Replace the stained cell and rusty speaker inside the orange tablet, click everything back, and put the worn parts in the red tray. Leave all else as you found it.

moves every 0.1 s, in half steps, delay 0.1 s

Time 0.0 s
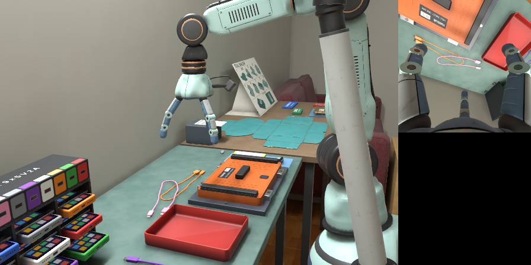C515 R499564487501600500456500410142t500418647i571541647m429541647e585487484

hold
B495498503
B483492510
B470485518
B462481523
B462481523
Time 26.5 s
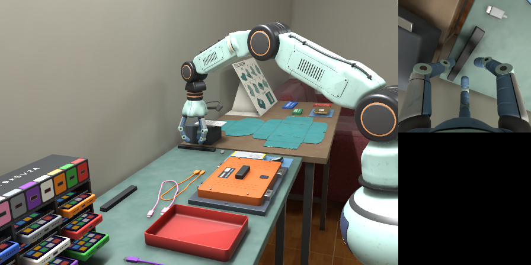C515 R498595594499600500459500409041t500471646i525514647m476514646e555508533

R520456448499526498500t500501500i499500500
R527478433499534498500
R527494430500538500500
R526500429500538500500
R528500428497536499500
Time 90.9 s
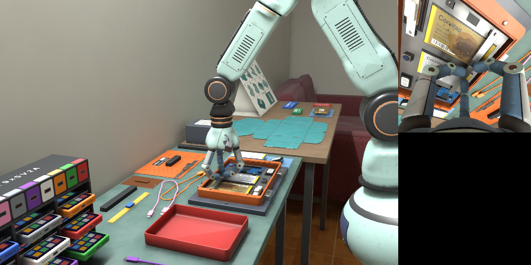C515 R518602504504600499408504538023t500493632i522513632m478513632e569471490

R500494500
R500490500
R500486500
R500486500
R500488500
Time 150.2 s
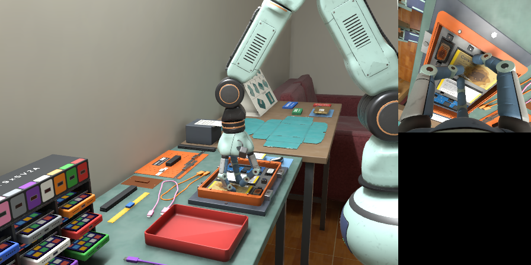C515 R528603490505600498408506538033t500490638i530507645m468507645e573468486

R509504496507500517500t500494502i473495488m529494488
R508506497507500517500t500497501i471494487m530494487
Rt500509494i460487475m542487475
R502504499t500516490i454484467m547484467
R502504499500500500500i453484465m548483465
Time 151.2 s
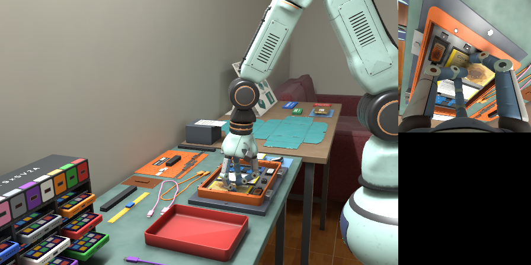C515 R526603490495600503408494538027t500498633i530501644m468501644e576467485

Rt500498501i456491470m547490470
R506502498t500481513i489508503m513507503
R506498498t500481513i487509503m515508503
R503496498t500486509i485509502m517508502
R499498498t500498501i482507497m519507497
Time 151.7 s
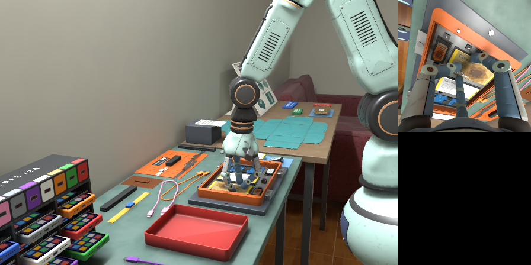C515 R527602490496600502408495538036t500483645i530505648m469505649e577466485

R496496501t500514494i467494485m533494485
R496494501t500522488i460488476m541488476
R497492502t500493503i491500498m511500498
Ri489502498m513502498
R500490500i487504498m515503497
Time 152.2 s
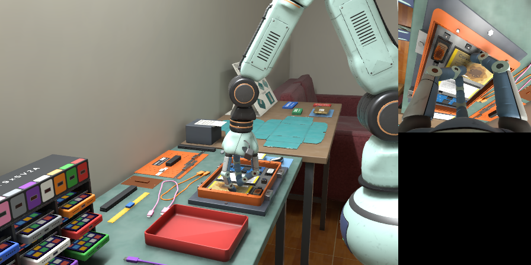C515 R527601490496600502408495538032t500482646i526506648m473506648e578466485

R498490501i485503497m517503496
Ri494505499m507505499
R500498500i500503500m500504500
Rm497502501
R500498500
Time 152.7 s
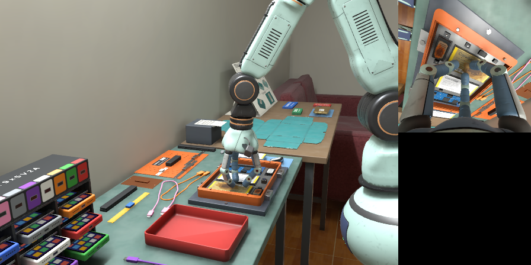C515 R527600490495600502408495538024t500479646i517510646m483511646e579465485

R500498500
R500498500
Rt500494500i506503500m494503500
R500504500t500482500i516509500m484509500
R500510500t500482500i516509500m484509500
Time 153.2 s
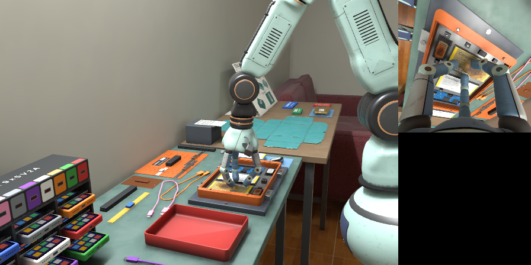C515 R527600490495600502408495538039t500472647i523514646m476514646e579465484

R500510500
R500506500499500498500m495503500
R502502499496500491500t500499500
R503498498493500483500
R502498499494500485500
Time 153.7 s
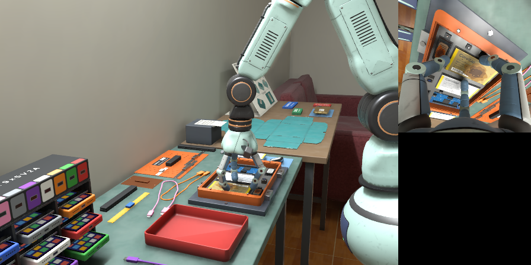C515 R527601490502600499407502538064t500460647i534520646m466520646e576467485

R500496500495500489500
R502492499
R502490499
R502488499499500498500
R500486500
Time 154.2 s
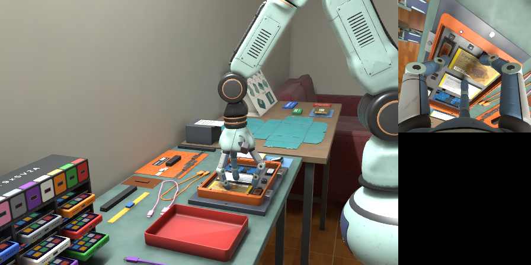C515 R528598490508600497408508538064t500460647i534520646m466520646e576467485

R500490500
hold
hold
hold
R508500497501500497500
R514500495499500496500
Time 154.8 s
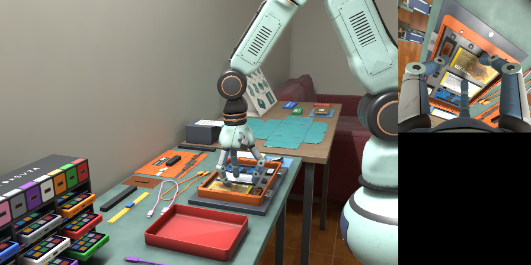C515 R529598490508600497408509538064t500460647i534520646m466520646e577467485

R511500495
R504500499499500498500
hold
R500500500
hold
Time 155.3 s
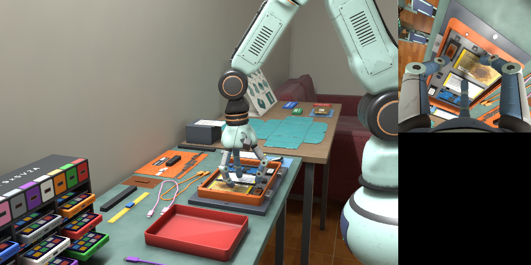C515 R530597489510599496408511538064t500460647i534520646m466520646e577466485

R500510500
R500522500
R500524500
R500518500
hold
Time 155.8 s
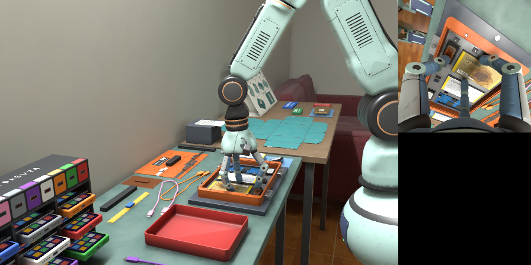C515 R530602489510599496408511538064t500460647i534520646m466520646e574468486

R500502500
hold
Rt500512500i490494500m510494500
R500502500
Rt500503499i496498499m505497499
Rt500506498i489494497m512494497
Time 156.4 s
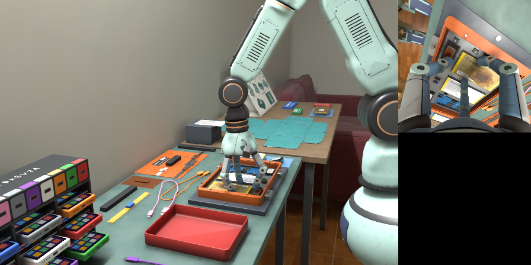C515 R530602489510599496408510538051t500470647i531517647m469517647e574468486

Rt500507498i487494496m514493496
Rt500508498i486493496m515493496
Ri485493496m516493496
Rt500503499i484493495m517493495
Rt500503499i483492495m518492494
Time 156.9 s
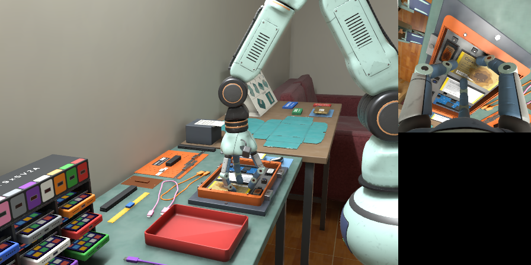C515 R529602489509600496408510538045t500477644i530515647m469515647e573468486

Rt500503499i482492494m519492494
Rt500503499i481491493m520491493
Rt500503499i480491493m522491492
Ri479491492m523490492
Rt500502499i478490491m524490491
Rt500503499i477490491m525489491
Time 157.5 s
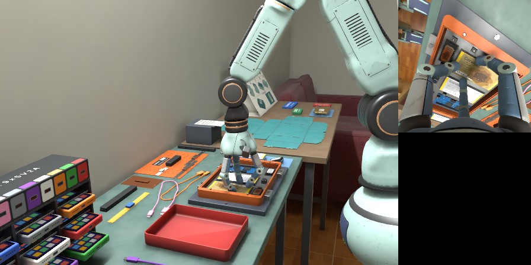C515 R529602489509600497408510538041t500482642i530514647m469514647e573468486

Rt500503499i475489490m526489490
Rt500503499m527488489
Rt500502499i473488489m528488488
R506504498t500502499i472488488m529488488
R503504498t500486506i494501500m507500500
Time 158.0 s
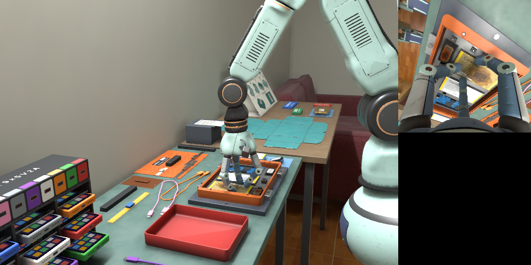C515 R529602490509600497408510538038t500486641i530512647m469513647e573468486

R503504498t500486506i493501500m508500500
R500506500i492501500m509500499
R497506502i491501499m511500498
R494506502i490501499m512500498
R496506501502500503500i489501499m513500498
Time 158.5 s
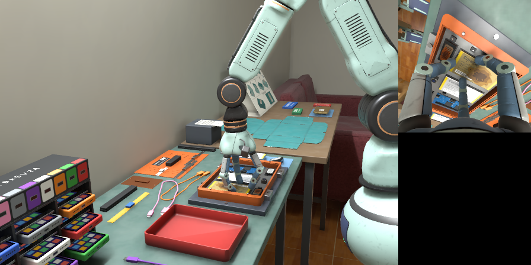C515 R529602490509599496408510538046t500472647i530512647m469512647e573469486

R498508501505500511500i488502498m514500498
R500508500507498517500i487502498m515501497
R500510500508498519500m516501497
R498510501506500515500t500505500i493504499m508504499
Ri495504499m506504499
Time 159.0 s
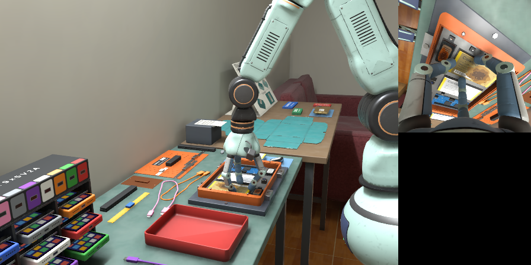C515 R529602490496600502407496538045t500474646i530512648m469512648e578466485

R492510503i495503499
R488510503t500504500
R488510503t500507497i486496495m515496495
R486510505t500524488i466485482m535485482
Rt500536478i452477464m549478464
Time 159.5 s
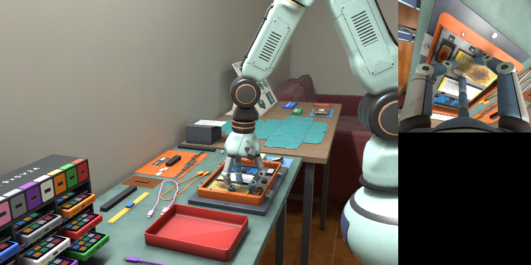C515 R529602490497600501407497538045t500474646i530511647m469511647e577466485

R489510505t500540474i449476458m553477457
R487510506
hold
R488508503
R488504503
R488500503
R489496505
R489494505
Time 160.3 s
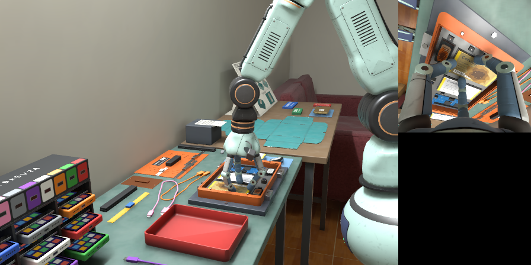C515 R528602490497600501407497538045t500474646i530511647m469511647e577466485

R488490503
R488488503
R489486505
hold
R479494505i470492476m549486461
Rt500522486i503503515m528490478
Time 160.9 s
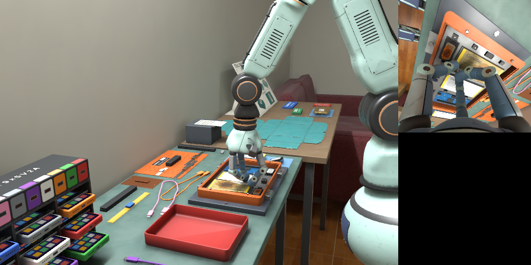C515 R528600491496600502408496538005t500496636i483489612m494501635e579466485

R499498498t500483511i533520533m488508511
Rt500482510
Ri530517519
hold
hold
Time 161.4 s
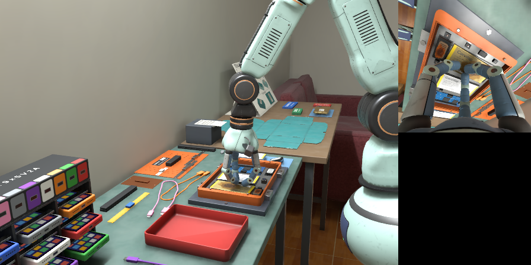C515 R527600490496600502407495538021t500480647i514508644m484510646e579465485

hold
hold
R500498500
Rt500494500i505503500m494503500
R500504500t500482500i515509500m484509500
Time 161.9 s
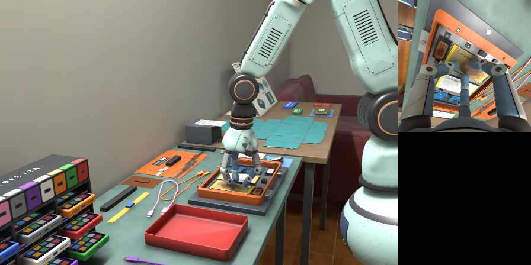C515 R527600490496600502407495538028t500478647i519511646m481511646e580465484

R500510500t500482500i515509500m484509500
R500510500
R501506502
R504502499497500492500t500497500
R504500499493500483500i501501500
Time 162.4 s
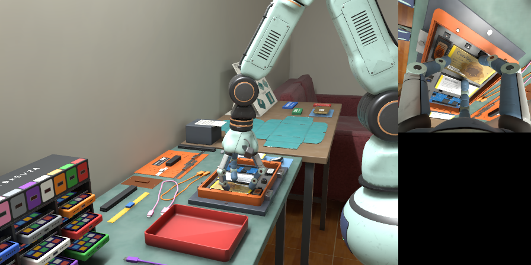C515 R528601490500600500407500538063t500460646i534520646m466520646e577466485

R502498499494500485500
R499496498495500489500
R502492499
R500490500498500497500
R502488499
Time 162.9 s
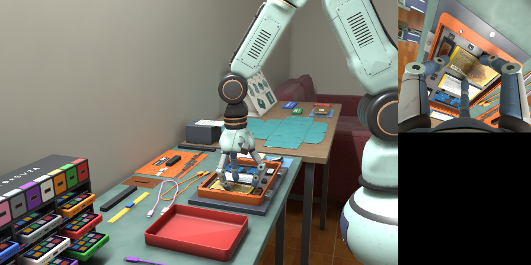C515 R528599490507600497408508538064t500460646i534520646m466520646e575467486

R500486500
R500490500
hold
R500500500
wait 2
R503508498502504499500
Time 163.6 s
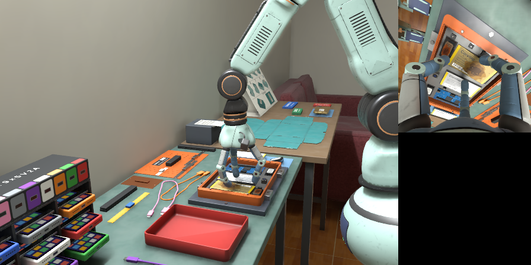C515 R528598490508600497408508538064t500460646i534520646m466520646e577467485

R507518495501510497500
R507520495499508498500
R503516498500506500500
R502510499500502500500
hold
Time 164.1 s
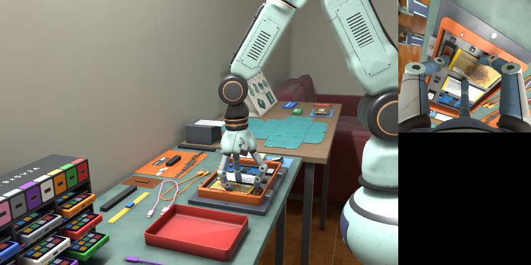C515 R529601489508600496410509543064t500460646i534520646m466520646e574468486

hold
Rt500505500i496498500m504497500
hold
Rt500505500i496497500
Rt500505500i496497500m504498500
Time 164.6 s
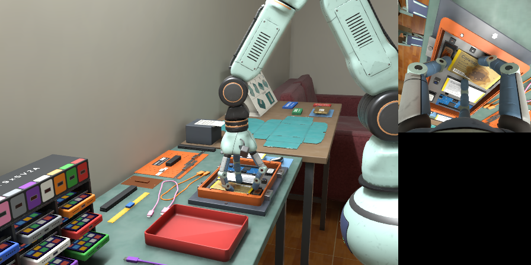C515 R529602489508600496410509543057t500465646i531518646m468518646e574468486

Rm504498500
Rt500501500i498500500m501500500
Rt500507498i489495497m510495497
Rt500516494i478488491m522488491
Rt500524490i467482483m533482483
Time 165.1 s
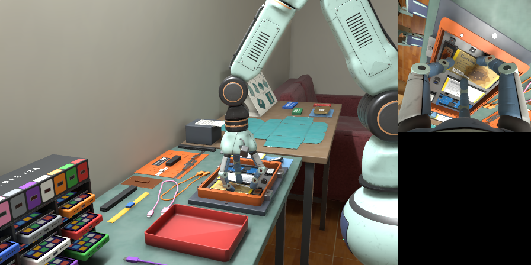C515 R529602489508600496410509543047t500475644i531515647m469516646e574468486

Rt500517492
Rt500485506i496502500m503501500
Ri495506500
Rt500482507i494507500m503503501
Rm504501500
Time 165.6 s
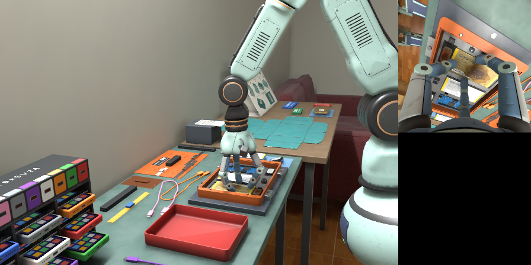C515 R529601489508600496410509543051t500469646i531516647m470518647e574468486

Ri493503499
Ri493502499m506498499
Ri492502499
Ri491502499m507498499
Rm507497499
R500500500i490502499m508497498
R500498500i489502498
R500492500m509496498
R498488501i488501497m510496497
R499482503m510495497
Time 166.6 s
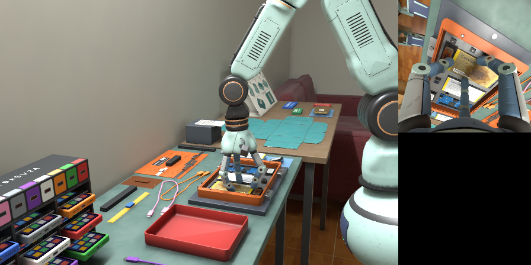C515 R529600489509600496410509543052t500469647i530517648m469517648e575467485

R501478502i488500497m511496497
R502472499i501498500m499500500
R499470498i507498501m495502501
R500480500
R500494500i505500501
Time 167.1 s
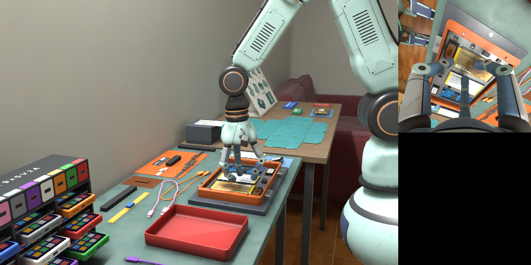C515 R529594489508600496410509543044t500468647i524516646m475515646e581465485

Rm498501501
hold
Rt500494500i505503500m494503500
R500504500t500490500i509505500m491505500
R500508500t500491500
R500514500
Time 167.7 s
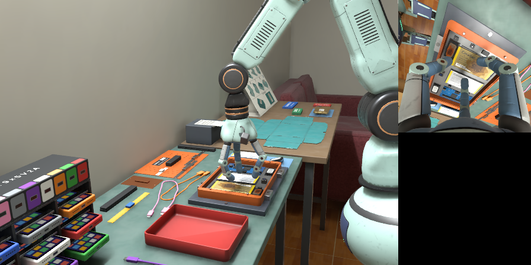C515 R529594489508600496410509543061t500461647i533519646m467519647e580465485

R500518500
R498516501
R500510500
R500504500
hold
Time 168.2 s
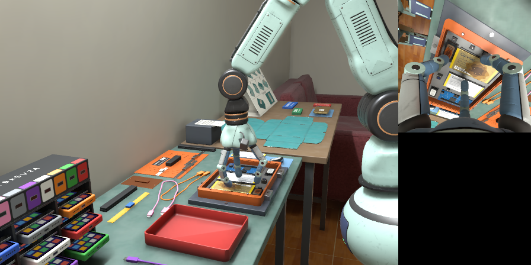C515 R529597489509600496410509543068t500458647i536521646m464521647e577466485

hold
R501506502500496500500
R501512502501492502500
R503518501501490502500
R503518501503488501500
R501516502
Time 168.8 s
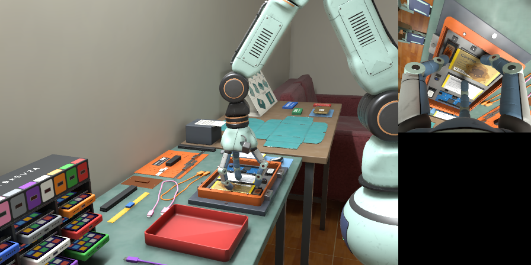C515 R530600489508600497408509537068t500458647i536521646m464521647e575467485

R500512500500496500500
R500508500
hold
hold
Rt500506500i495498501m505497500
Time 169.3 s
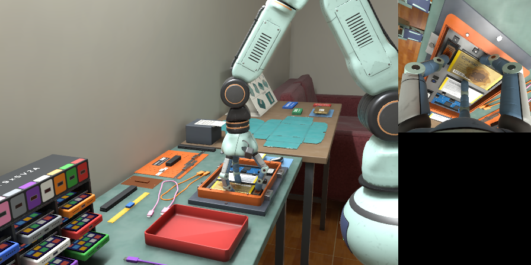C515 R530602489508600498406508534067t500458647i536520646m464521647e574468486

Rt500503499i497499500m504498499
Rt500512497i486492496m515491496
Rt500505499i493496498m507496498
Ri494498499
Rt500502500i492497499m508498499
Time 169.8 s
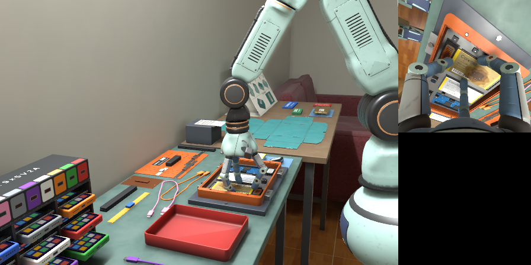C515 R530602489508600498407508535055t500466645i532517646m468517646e574468486

hold
Rm508497499
Rt500502500i492497499m508497499
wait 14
R502500499
R502498499
R500494500i492497498m508497498
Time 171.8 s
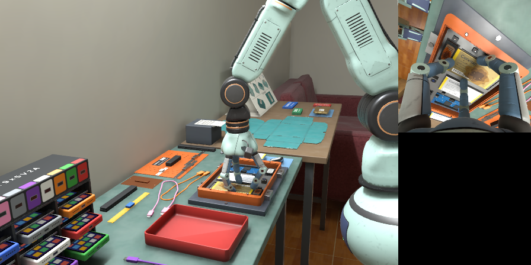C515 R530602489508600498407508535051t500470645i530516646m469516646e574468485

R500488500t500501500i491497498m510497498
R500482500t500502499i490496497m511496497
R502480499t500503499i489496497m512496497
R500480500t500503499i488495496m513495496
R500480500t500503500i487495496m514495496
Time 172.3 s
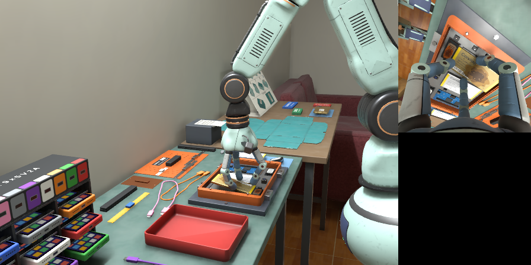C515 R530598489508600498407508535048t500473644i531514646m469514646e578466485

Rt500503499i485495495m515495495
R500496500t500503499i484496495m516495495
Rt500503498i483495494m517495494
Rt500503499i482495494m518495494
Rt500503499i481495493m519495493
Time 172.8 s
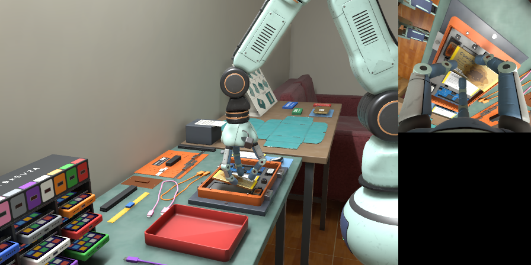C515 R530596489508600498407508535043t500477643i531511646m469511646e579466485

Ri480495493m520495493
Rt500491504i496505501m503503501
Ri495506501m505506501
Ri496504501m505506501
Ri494503500m506504500
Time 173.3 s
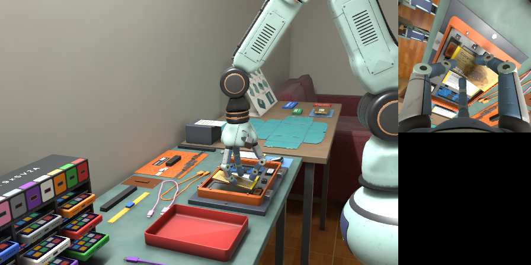C515 R530596489508600498407508535049t500471646i531516647m469515647e579466485

R503500501m507502499
Ri492501499
Ri492499498m508499498
Ri491498498
Ri490497497m509498497
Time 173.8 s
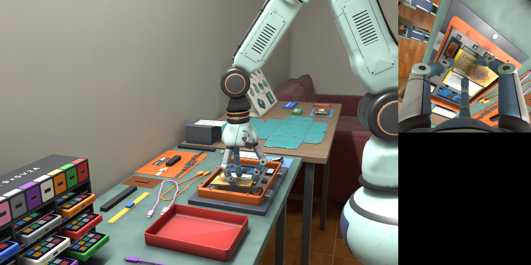C515 R530596489508600498407508535052t500470646i531518648m470518648e579466485

Rm509497497
R499492498i489497497m510497497
R497476495i488497496m511497496
R489468481m512497496
R474470452501502497500i487497496m512497496
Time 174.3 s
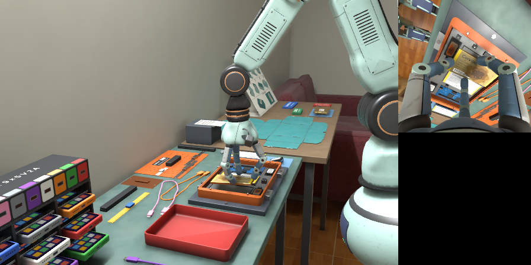C515 R529592488508600498407508535051t500469646i530517647m469517647e582464484

R459480426499504496500i486497496m513497496
R451492410499504496500m514497496
R449498404499504496500i485497496m515497496
R447500401i484496495
R448500402499504498500m516497495
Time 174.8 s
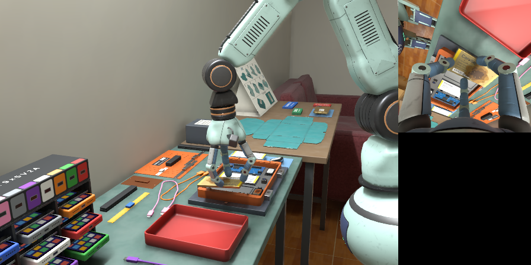C515 R516589464512599499408512538051t500469646i530516647m469516647e572468478

R448500402498504497500i483496495m517496495
R449504409498504497500m518496495
R457512423i482496494
R470522445499502498500i481496494m519496494
R485530471m520496494
